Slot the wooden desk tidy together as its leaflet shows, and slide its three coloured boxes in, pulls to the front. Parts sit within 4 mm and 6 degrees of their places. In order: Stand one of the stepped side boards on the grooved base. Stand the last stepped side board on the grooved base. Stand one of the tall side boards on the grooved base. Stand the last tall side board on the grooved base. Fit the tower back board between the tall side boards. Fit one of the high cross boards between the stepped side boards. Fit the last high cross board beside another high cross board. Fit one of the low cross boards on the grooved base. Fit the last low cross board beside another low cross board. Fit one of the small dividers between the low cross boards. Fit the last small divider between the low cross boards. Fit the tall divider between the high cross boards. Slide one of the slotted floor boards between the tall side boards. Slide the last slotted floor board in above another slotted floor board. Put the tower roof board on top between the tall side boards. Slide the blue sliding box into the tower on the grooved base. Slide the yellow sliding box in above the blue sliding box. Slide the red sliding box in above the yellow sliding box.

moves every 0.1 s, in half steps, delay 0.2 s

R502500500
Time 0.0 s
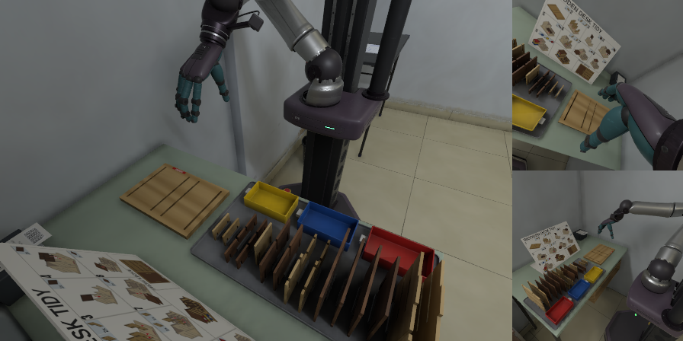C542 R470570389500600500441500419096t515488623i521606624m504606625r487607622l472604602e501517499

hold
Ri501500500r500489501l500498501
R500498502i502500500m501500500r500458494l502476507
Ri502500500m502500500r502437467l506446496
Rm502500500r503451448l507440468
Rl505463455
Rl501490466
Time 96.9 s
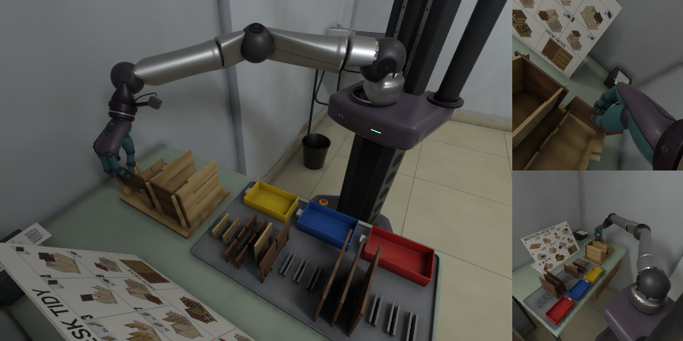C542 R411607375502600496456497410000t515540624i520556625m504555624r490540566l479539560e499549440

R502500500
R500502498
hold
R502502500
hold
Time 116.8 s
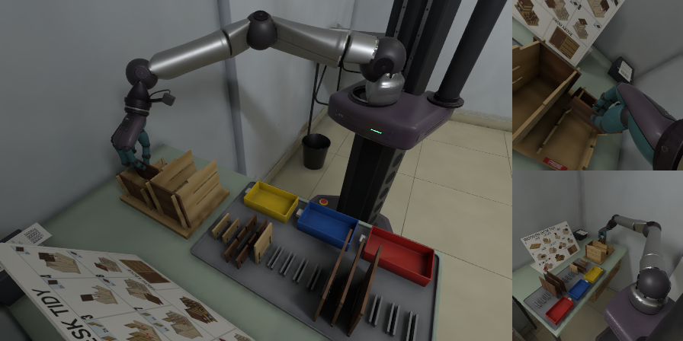C542 R417609386503600503452504412000t515540624i521555625m504554623r490540566l479539560e502544452

R504514501498498502500
R504532501
R506544501498498502500
R504542499498500502500
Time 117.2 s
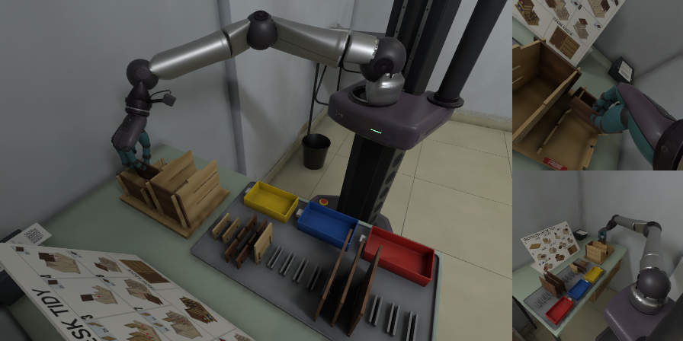C542 R417611386502600502453503412000t515540624i521555625m504554623r490540566l479539560e502545453

R504532499498500502500
R504522499
hold
hold
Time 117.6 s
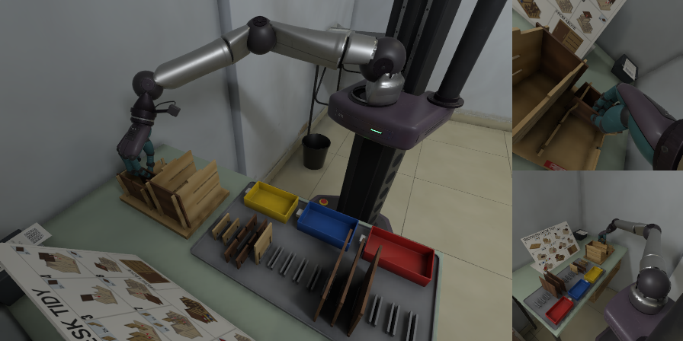C542 R417617386501600501453502412000t515540624i521555625m504554623r490540566l479539560e502548453

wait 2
Rt498496499i499503500m500503500
Rt499497499
Ri499503500m501503500
Rt499496500i500503500m501503500
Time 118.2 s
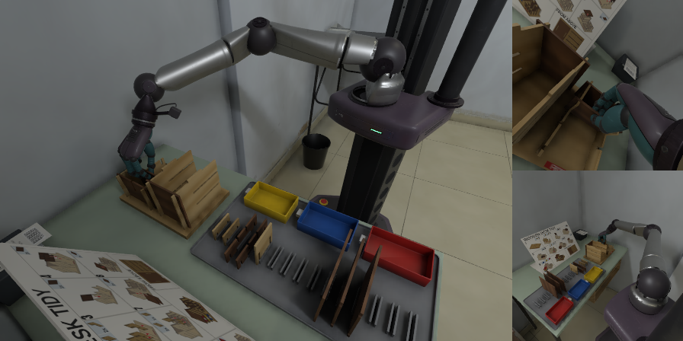C542 R417618386501600501453502412003t514538623i520557625m504556623r490540566l479539560e502548453

Ri501503500m500504501
Rt499497501
Rt499499501m499502501
Ri500500501
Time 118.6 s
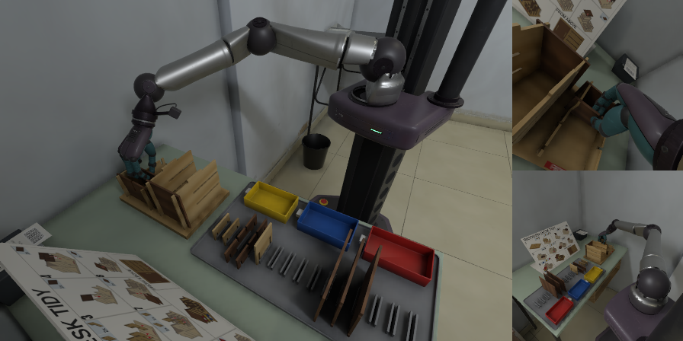C542 R417618386501600501453502412011t513534623i520561625m505560624r490540566l479539560e502548453

Rm500500501
Rm500500501
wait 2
R502474500t502499501i503501500m502501500
R502444500
R502406500t502499500i502500500e510458500
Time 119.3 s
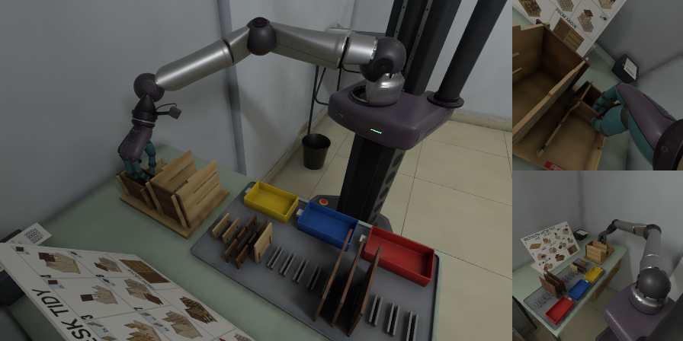C542 R417618386501600501453502412013t513533624i521561626m504561625r490540566l479539560e502547453

R508384498500502502500e513444502
R522384488500512502500
R540402476500526502500
R558438464499536504500
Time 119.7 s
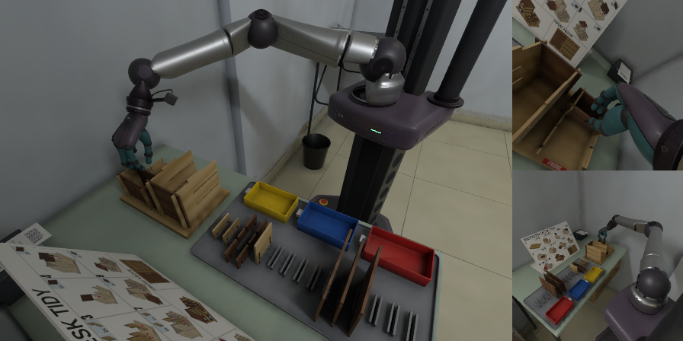C542 R417603386500600501453501412014t515532624i523561626m506562625r490540566l479539560e504539454

R567472456499544504500
R574496453499548504500
R576504452499550504500
R576506452497550505500e556384424
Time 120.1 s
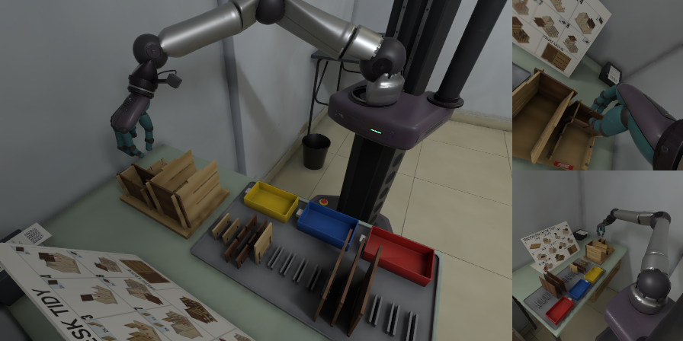C542 R426593380498600501436500423014t515532624i523561626m506562625r490540566l479539560e512521454

R577506454497548505500e561386398
R577506454497548505500e569394374
R577506454499550506500e578406356
R574504453499550506500e582424349
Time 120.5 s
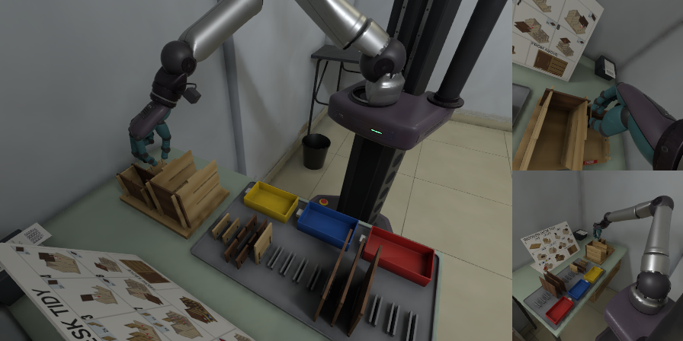C542 R438595372496600501417498444014t515532624i523561626m506562625r490540566l479539560e521502439

R574502453497550507500e582442355
R573500455497550505500
R573500455497552505500
R573502455499552506500
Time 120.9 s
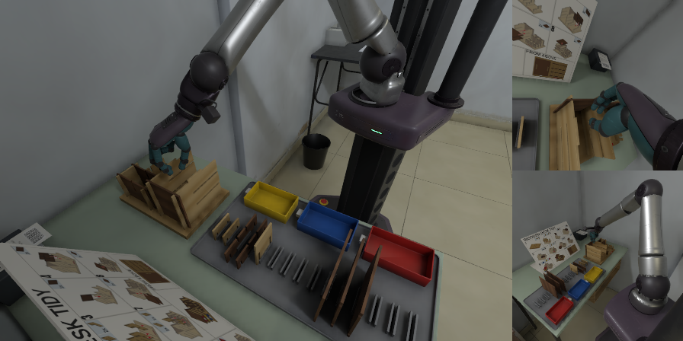C542 R450596364494600502405494469014t515532624i523561626m506562625r490540566l479539560e534491416

R572504453499552506500
R572506453499550506500
R572506453499550506500
R575506455499550506500
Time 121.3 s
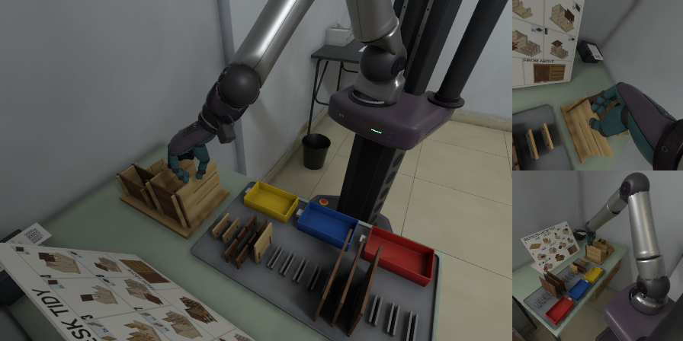C542 R461597356491600503400491497014t515532624i523561626m506562625r490540566l479539560e543489402

R574506453499550504500
R575506455499550504500
R573510455499548504500e508526446
R569530458499546504500
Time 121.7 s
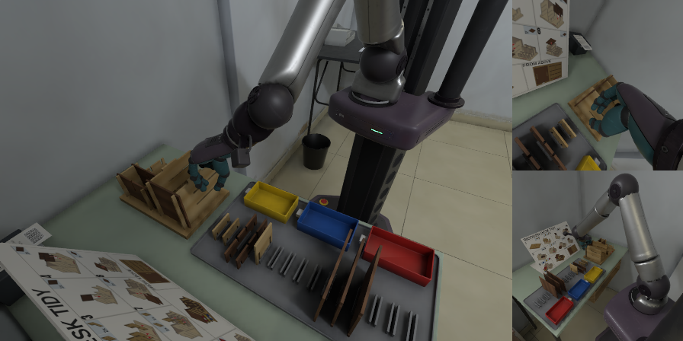C542 R473598348489599505404488525014t515532624i523561626m506562625r490540566l479539560e547491392

R560556462499540504500
R544590473500528502500
R524612485500516500500
R509610496
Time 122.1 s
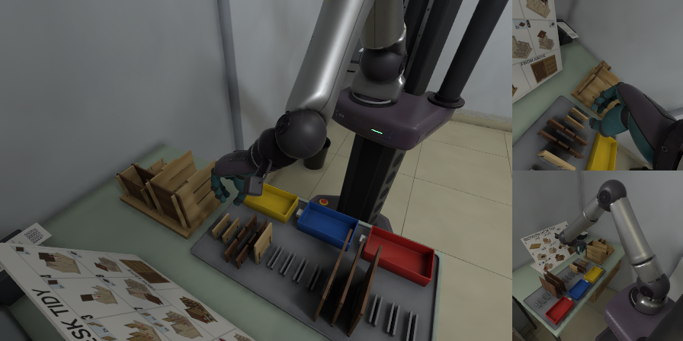C542 R484604341488599507414486549014t515532624i523561626m506562625r490540566l479539560e547498381

R502592502500502500500
R501556504
hold
hold
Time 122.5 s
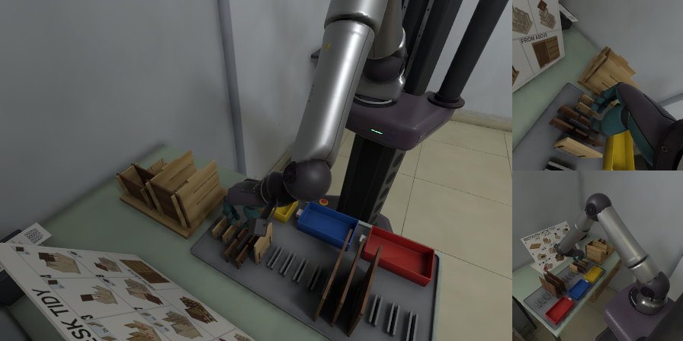C542 R486619340488599508416486553014t515532624i523561626m506562625r490540566l479539560e544505374

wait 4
R499500504
hold
hold
hold
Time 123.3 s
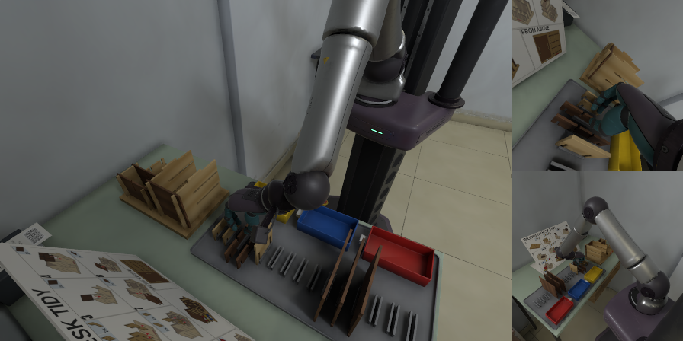C542 R486623340488599508416486553014t515532624i523561626m506562625r490540566l479539560e544507373

hold
R498510502t500502499i500498499m500499499
R498522502500502500500t501507499i500496499m500496499r500500498l500501499e488518492
R498528502t500502500i500499500m500499500r499500500l500501500e487524488
R500528502t501505499i500498499m500498499r500500499l500500499e489522488
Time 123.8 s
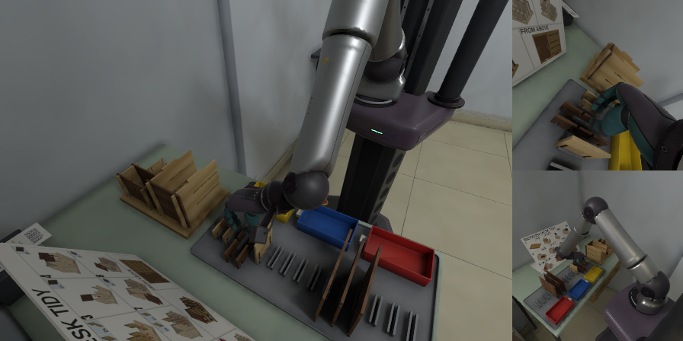C542 R486624340488599508416486553012t515533624i523560625m506561625r490540566l479539560e543508372

R500524502t500497501i500501501m500501501r500500501l500500501e494518489
R500520502t500502500i500499500m500498500r501500500l500499500e494516491
R500514502t500507498i499496499m500496499r500500497l500500498e496512493
Rt500499500i501500500m500501500r500500501l500500501e497506496
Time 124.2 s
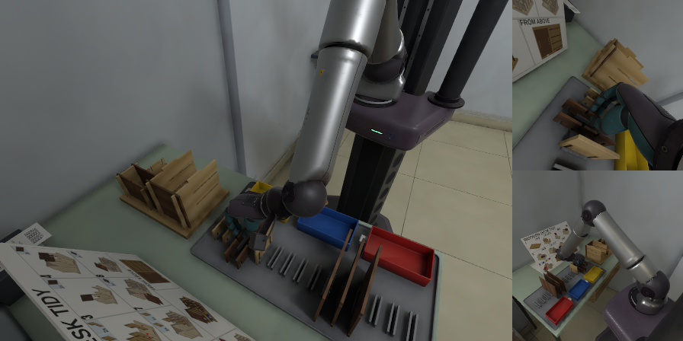C542 R485629340488599508417486553008t516536624i523559625m506560625r490540566l479539559e542512370

Ri501501501m500501501l500500501
Rt499495502i501502501r500500502
Rt500498501
hold
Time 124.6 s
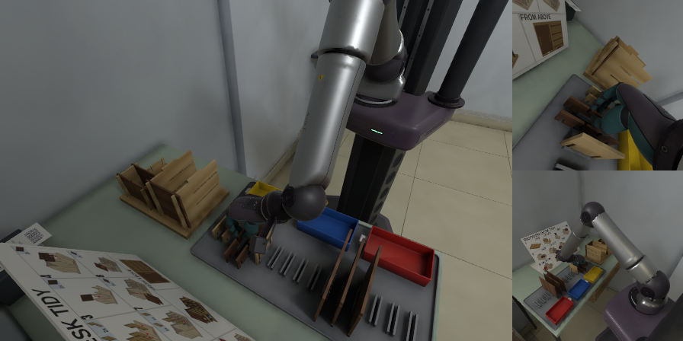C542 R485630340488599508417486553008t515536624i524558626m506559625r490540566l479539560e542512370

Rt500502500i499500500
Rt502515495m499501500
Ri499500500
Rt502514495i499501500
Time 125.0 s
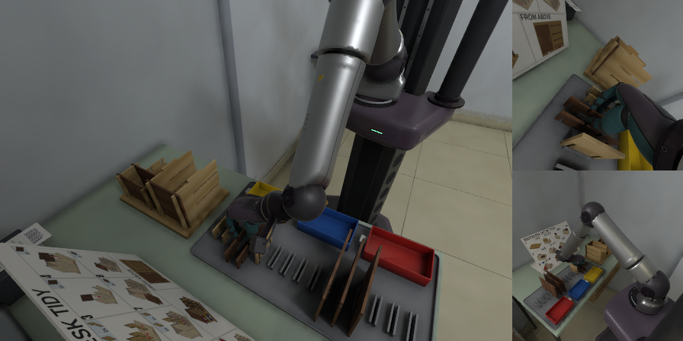C542 R485630340488599508417486553009t515535625i524559626m506559626r490540566l478539560e542512370

Rt502514494m499500500
Rt502514493i499501499m499499499
Rt502514493i499500499
Rt502514493i498499499m499497498
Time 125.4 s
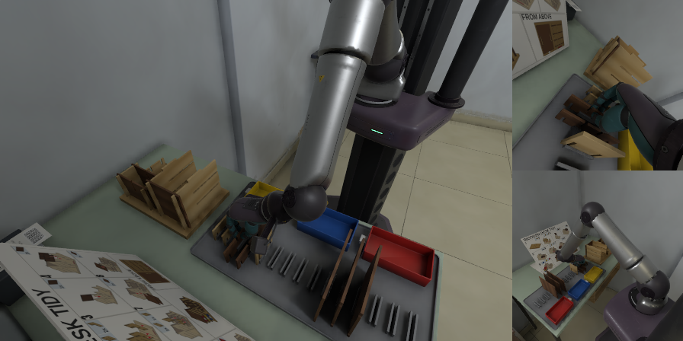C542 R486630339488599508416486553001t516544622i523561626m505561626r490540566l478539560e542512370

R497496505500500502500i498496500m499495498
Ri498497500
hold
hold
R495480507
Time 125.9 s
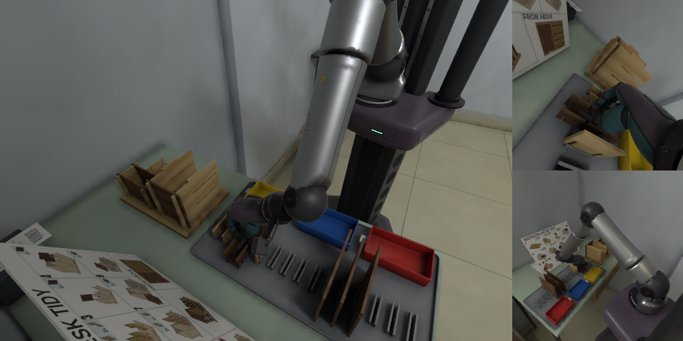C542 R486630339488599508416486553000t516546621i520561626m503561625r490540566l478539560e542512370

R495462507
R495432507
R499410506
R501396504i501496499m501498500
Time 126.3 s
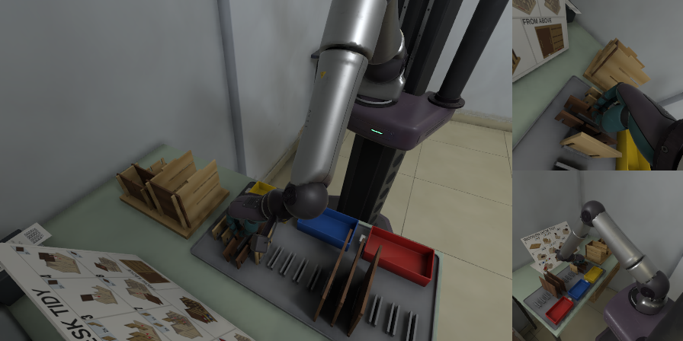C542 R485626340488599508416485553000t517548620i520563626m503561625r490540566l478539560e543509372

R502390502i501493499m501498500e520442549
R500386502t501511494i501493498m501496499
R500388502m501494498
R501402504m501494497
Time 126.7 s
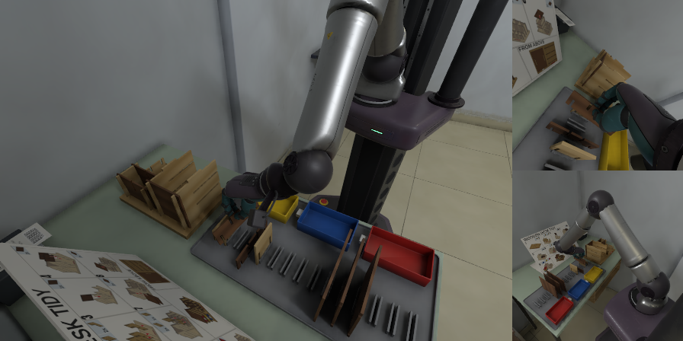C542 R485608340488599508417485553000t518550619i521564627m504562626r490540566l478539560e547500379

R500424502
R500452502
hold
hold
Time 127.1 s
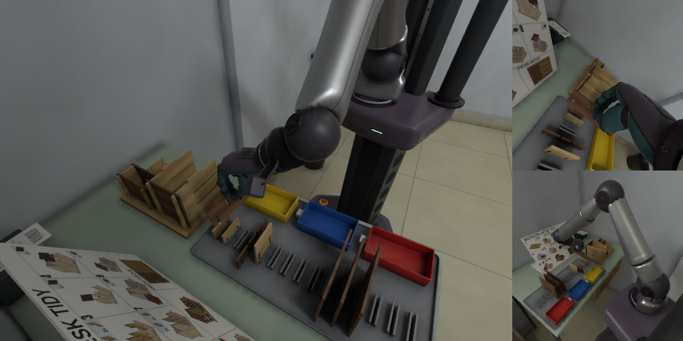C542 R485595340488599508417485553000t519550619i521565627m504561626r490540566l478539560e550494385

hold
hold
R490498512498492502500
R478496525498482502500
R463494540497470505500
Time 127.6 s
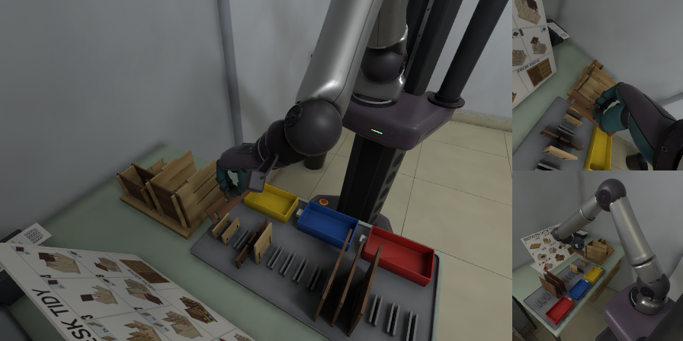C542 R485594340488599508416485553000t519550619i521565627m504561626r490540566l478539560e550493385

R451492550495460507500
R446492556496454509500
R444492558496452509500e503472556
R444492558496452509500
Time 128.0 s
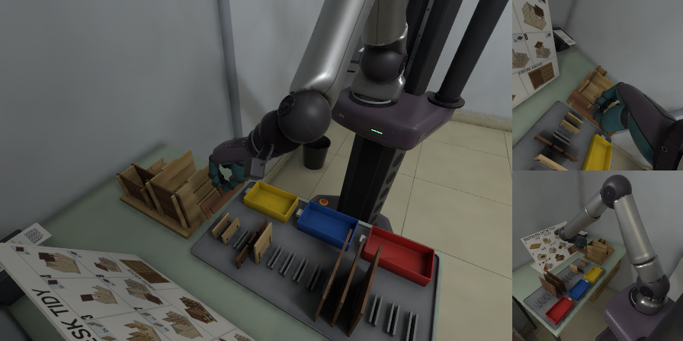C542 R479593345484599504409483538000t519550619i521565627m504561626r490540566l478539560e552488392

R443492560494452509500
R443492560494452509500
R445492560494452509500
R446492558496454509500e481492549
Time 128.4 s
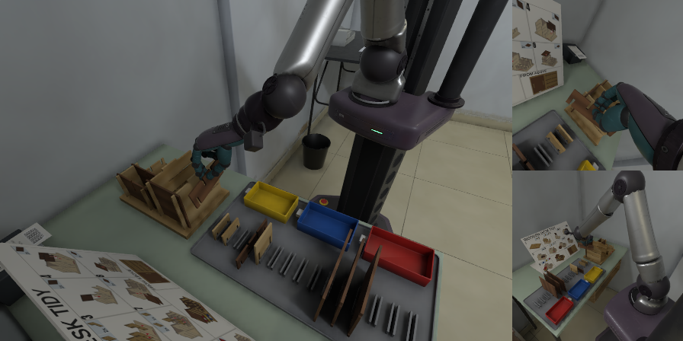C542 R470592353479598498403479516000t519550619i521565627m504561626r490540566l478539560e552486399

R448494557495456507500e461498573
R450496557497456507500e444504599
R450496555495458507500
R451494552495458507500
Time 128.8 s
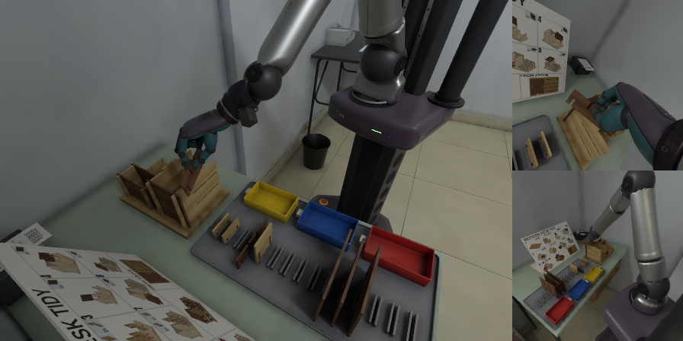C542 R460591363476596488404474488000t519550619i521565627m504561626r490540566l478539560e547484411

R450492549495460507500
R450490549493460507500
R447488549494458509500
R439484555492456512500
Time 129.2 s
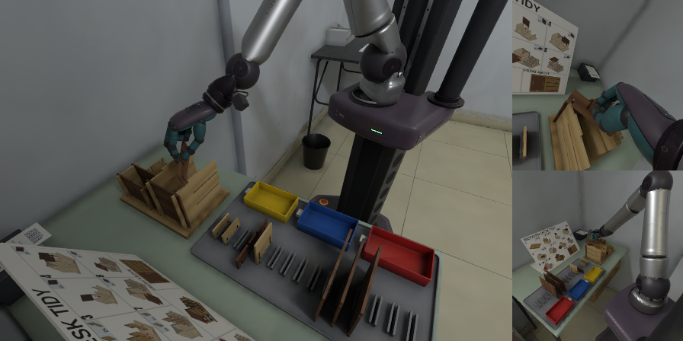C542 R452591371477595481410472466000t519550619i521565627m504561626r490540566l478539560e536488433

R434482560492454512500
R434482560492452512500
R434484560492452512500
R436486559492452512500e470590575
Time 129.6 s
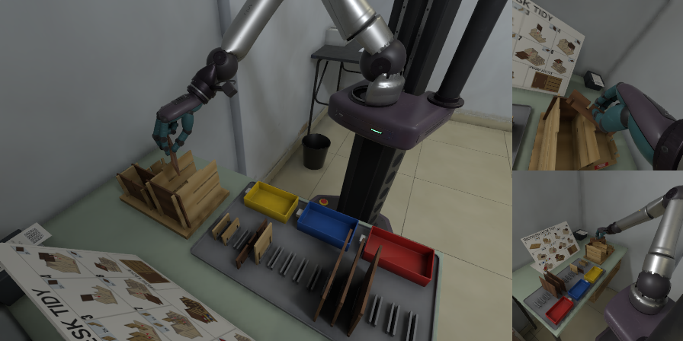C542 R443590379478594473423467446000t519550619i521565627m504561626r490540566l478539560e528504462

R438490559492452510500e467576541
R440492559492452510500e464562513
R440496557494452509500e455558490
R443504554494452509500e448558472
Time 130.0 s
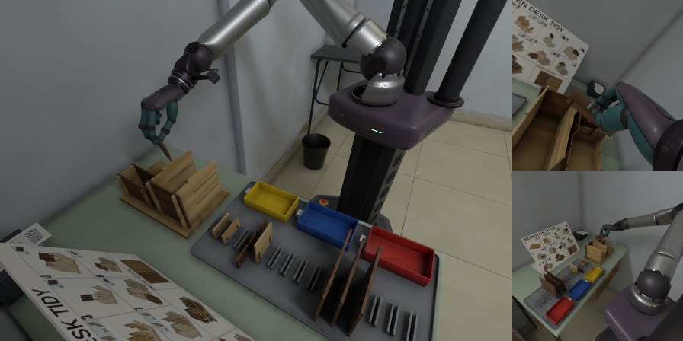C542 R432588389482592464442461428000t519550619i521565627m504561626r490540566l478539560e522517471

R454540546496460509500e444560462
R470580532497472507500e443564458
R485614517499484504500e449562459
R493628507e457558459
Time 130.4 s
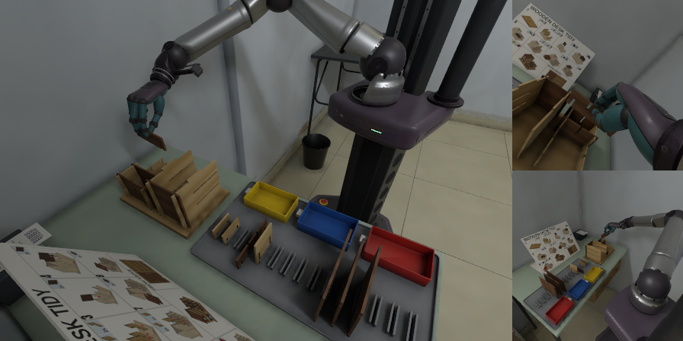C542 R423591397487590458464456418000t519550619i521565627m504561626r490540566l478539560e514527466

R500614502e464548464
R502590500e474538471
R504554499e484522481
hold
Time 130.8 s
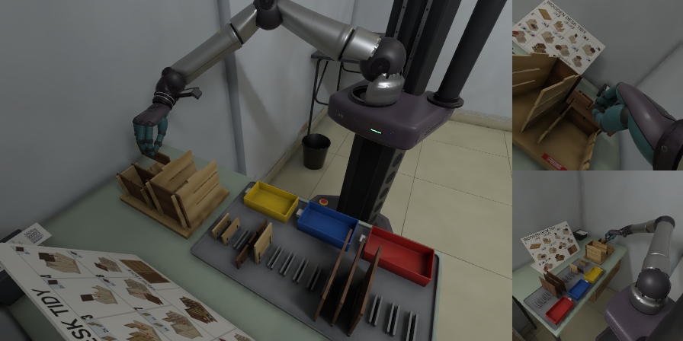C542 R421609398488589457469455416000t519550619i521565627m504561626r490540566l478539560e509534462

R502508500
hold
hold
hold
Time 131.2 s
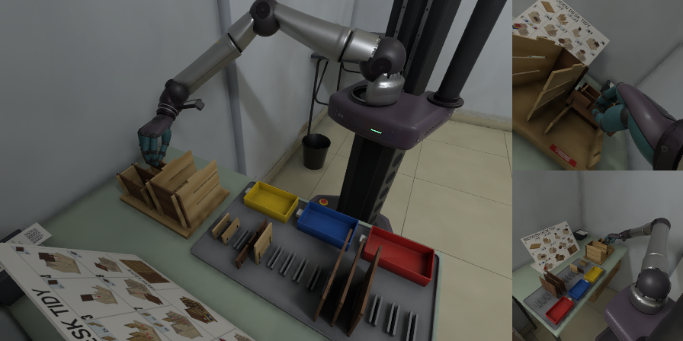C542 R422616398488589457469455416000t519550619i521565627m504561626r490540566l478539560e507537459

hold
hold
R506496499
hold
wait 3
